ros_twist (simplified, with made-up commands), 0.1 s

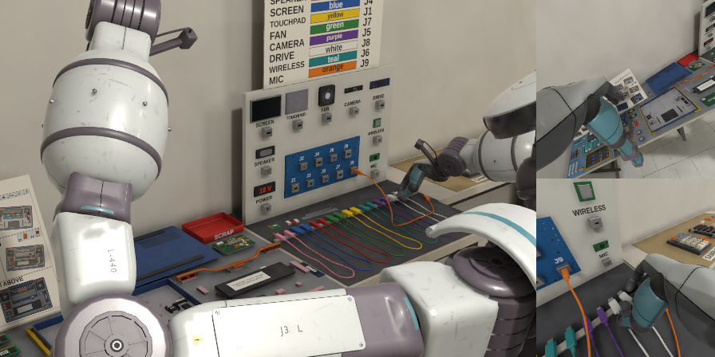R 947 -625 11, 43 39 -82, 63 -78 -4, 13, tips 24 35 133, 26 81 135, 9 54 93. L 608 460 483, 0 0 -100, -100 0 0, 119, tips 21 14 152, 30 -130 154, 6 -130 154. Base. Camera -397 959 887, 72 -58 -38, -63 -78 1

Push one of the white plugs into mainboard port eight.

right_twist: {linear: {x: 0.020, y: -0.016, z: 0.003}, angular: {x: 0.00, y: 0.00, z: 0.00}}
right_gripper: {position: 0.013}
right_thumb: {thumb_x: 0.000, thumb_y: 0.000, thumb_z: 0.000}
right_index: {index_x: 0.000, index_y: 0.000, index_z: 0.000}
right_middle: {middle_x: 0.000, middle_y: 0.000, middle_z: 0.000}
left_twist: {linear: {x: 0.000, y: 0.000, z: 0.000}, angular: {x: 0.00, y: 0.00, z: 0.00}}
left_gripper: {position: 0.119}
left_thumb: {thumb_x: 0.000, thumb_y: 0.000, thumb_z: 0.000}
left_index: {index_x: 0.000, index_y: 0.000, index_z: 0.000}
left_middle: {middle_x: 0.000, middle_y: 0.000, middle_z: 0.000}
cmd_vel: {linear: {x: 0.000, y: 0.000}, angular: {z: 0.00}}
